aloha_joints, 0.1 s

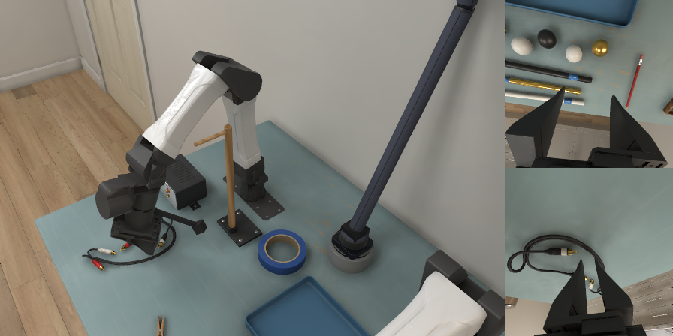R joints 6 6 120 39 101 37, 369 -272 26, 27 -16 -95, 53 85 1, 20. L joints 1 21 80 75 89 -1, 398 291 112, 5 -3 -100, 4 100 -2, 75. Camera 559 381 831, -44 -61 -66, -81 59 0
[0.016, 0.374, 1.405, 1.308, 1.546, -0.020, 1.00, 0.110, 0.099, 2.095, 0.685, 1.757, 0.645, 0.26]

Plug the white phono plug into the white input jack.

[0.016, 0.374, 1.405, 1.308, 1.546, -0.020, 1.00, 0.088, 0.116, 1.988, 0.759, 1.741, 0.647, 0.26]
